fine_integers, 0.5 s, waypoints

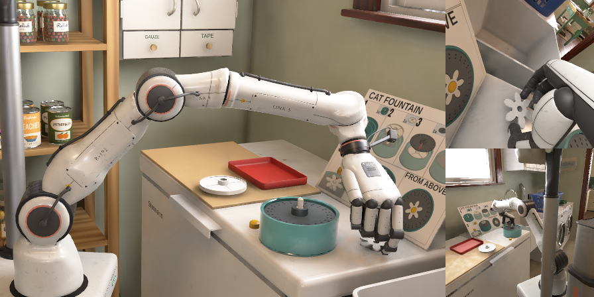R 773 -24 12, 2 0 -100, 32 -95 1, 36, tips 20 26 164, 21 106 166, 9 62 105, -14 57 94, -31 56 84. Base. Camera 441 -1340 596, 0 96 -28, 100 2 4
77329,-2448,1163,30980,5022,375,3644,1995,2639,16372,2134,10641,16570,893,6183,10528,-1383,5718,9363,-3065,5581,8443,0,0,0

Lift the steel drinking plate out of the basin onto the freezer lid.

76888,-2389,3552,31057,5038,667,3629,2124,2643,16374,2130,10662,16560,895,6181,10568,-1391,5740,9316,-3042,5581,8445,3,1,0
